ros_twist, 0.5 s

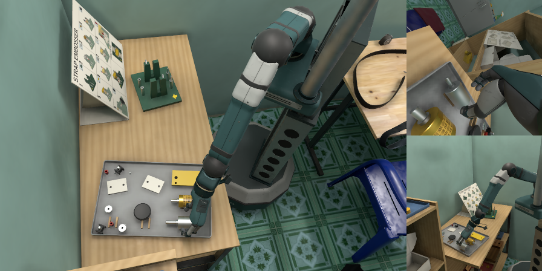R 132 663 70, 39 17 -90, -41 91 0, 54, tips 15 12 124, 21 81 126, 4 81 125. Base. Camera 51 906 1083, 14 -48 -87, -91 -42 8

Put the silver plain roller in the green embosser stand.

twist: {linear: {x: -0.005, y: -0.002, z: -0.069}, angular: {x: -0.01, y: 0.01, z: 0.00}}
gripper: {position: 0.054}
thumb: {thumb_x: 0.000, thumb_y: 0.000, thumb_z: 0.000}
index: {index_x: 0.000, index_y: 0.000, index_z: 0.000}
middle: {middle_x: 0.000, middle_y: 0.000, middle_z: 0.000}
cmd_vel: {linear: {x: 0.000, y: 0.000}, angular: {z: 0.000}}
